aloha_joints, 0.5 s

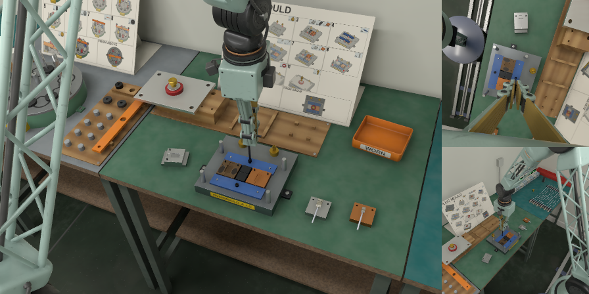R joints 11 26 121 0 32 71, 638 -123 912, 0 0 -100, 99 14 0, 3. Torso joints 34. Base. Camera -55 -458 1672, 60 36 -72, 44 -90 -9
[0.199, 0.462, 2.116, -0.003, 0.560, 1.234, 0.02, 0.034, 0.000, 0.000, 0.000]

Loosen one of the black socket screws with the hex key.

[0.200, 0.470, 2.119, 0.000, 0.551, 1.269, 0.00, 0.034, 0.000, 0.000, 0.000]
